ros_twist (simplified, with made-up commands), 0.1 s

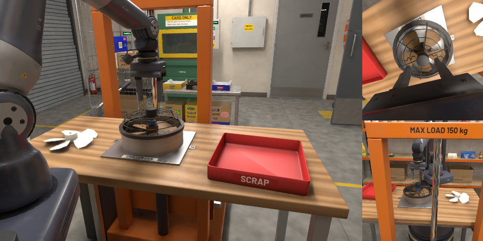R 387 -316 176, 0 0 -100, 53 85 0, 62. Base. Camera -437 -262 373, 93 -18 -33, -20 -98 -2

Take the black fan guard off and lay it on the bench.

twist: {linear: {x: 0.002, y: -0.001, z: -0.134}, angular: {x: 0.00, y: 0.00, z: 0.00}}
gripper: {position: 0.062}
cmd_vel: {linear: {x: 0.000, y: 0.000}, angular: {z: 0.00}}
